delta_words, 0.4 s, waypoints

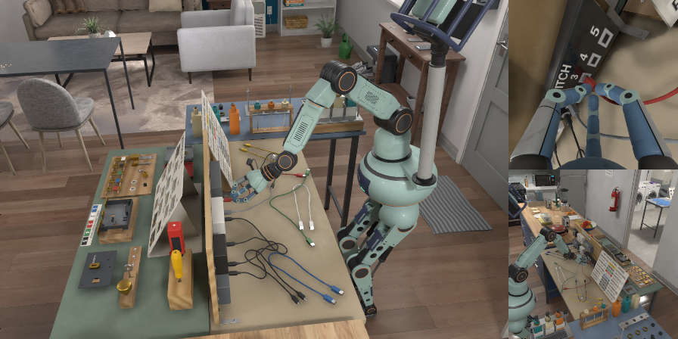R -95 1021 1300, -79 60 -6, 60 80 3, 8, tips 0 -11 147, 10 6 147, -11 7 146. Base. Camera 1965, -1 57 82, 100 2 0

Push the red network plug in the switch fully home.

R left 4 down 4 near 1 close 8t500508500i493495500m506496500 B500500500
